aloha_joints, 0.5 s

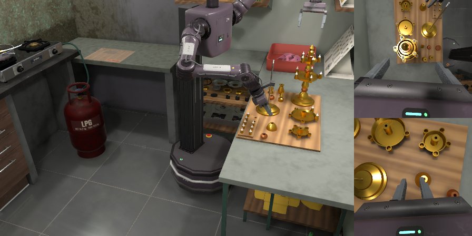R joints 48 60 -60 103 -53 -19 -99, 552 -211 879, 44 30 -85, 56 -83 0, 30. L joints 143 28 -135 71 -73 62 -130, 570 205 1236, 6 -35 -93, -99 -17 0, 110. Torso joints 736. Base. Camera 1108 -1688 1763, -54 67 -51, 79 61 -4
[2.499, 0.491, -2.363, 1.241, -1.268, 1.084, -2.260, 1.00, 0.844, 1.048, -1.042, 1.803, -0.926, -0.337, -1.725, 0.28, 0.736, 0.000, 0.000, 0.000]

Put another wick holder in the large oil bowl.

[2.496, 0.488, -2.366, 1.236, -1.266, 1.085, -2.262, 1.00, 0.690, 1.335, -1.049, 1.944, -0.779, -0.202, -1.811, 0.28, 0.736, 0.000, 0.000, 0.000]
